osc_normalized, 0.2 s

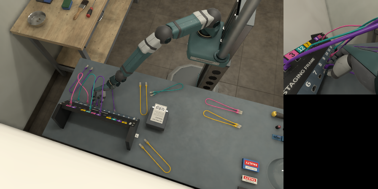R 611 631 913, 2 82 -57, 100 -2 1, 12, tips 15 27 124, 15 66 125, 6 42 73. Base. Camera 149 935 2090, 16 -34 -93, -95 -30 -5

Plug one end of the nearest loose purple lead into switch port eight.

[-0.006, -0.005, 0.063, 0.000, 0.000, 0.000, 0.68, 0.000, 0.000, 0.000, -0.002, 0.007, -0.002, 0.000, 0.004, 0.006, 0.000, 0.000, 0.000]
